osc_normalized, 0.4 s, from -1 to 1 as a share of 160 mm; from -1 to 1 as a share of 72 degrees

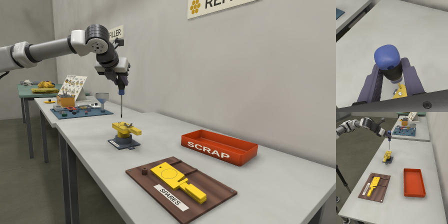R 725 200 246, 69 42 -59, 52 -85 1, 30. Base. Camera 237 -450 285, 76 62 -19, 64 -77 4

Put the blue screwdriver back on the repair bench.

[0.046, -0.103, 0.091, -0.110, 0.057, 0.020, 1.00, 0.000, 0.000, 0.000]
